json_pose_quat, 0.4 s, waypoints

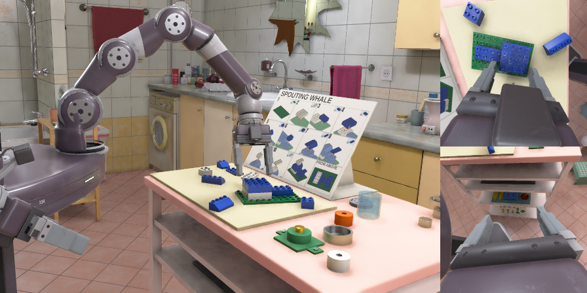R 275 -212 93, 42 70 -58, 87 -49 4, 94. L 482 346 79, 19 -34 -92, -89 -46 -1, 72. Base. Camera 692 -799 391, -25 94 -21, 96 26 2
{"right": {"position": [0.275, -0.212, 0.093], "rotation": [0.214, -0.762, -0.458, -0.405], "gripper": 0.094}, "left": {"position": [0.482, 0.346, 0.079], "rotation": [0.099, 0.836, -0.512, 0.173], "gripper": 0.072}, "base": [0.000, 0.000, 0.000]}

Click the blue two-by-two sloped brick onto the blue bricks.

{"right": {"position": [0.274, -0.212, 0.093]}, "left": {"position": [0.432, 0.432, 0.090], "rotation": [0.059, 0.877, -0.461, 0.125], "gripper": 0.044}}
